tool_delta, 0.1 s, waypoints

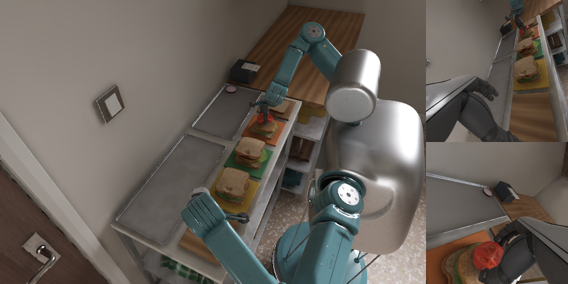R 194 789 927, 0 100 0, 4 0 100, 61, tips 15 9 124, 21 84 125, 4 85 125. L -49 672 377, 0 100 0, 24 0 -97, 84, tips 15 3 124, 21 -96 125, 4 -96 125. Base. Camera 864, -3 71 70, 100 4 0

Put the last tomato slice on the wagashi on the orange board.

R498483513500499507493t500504500i500498500m500498500 L500499500500500502499t500500500i500500500m500500500
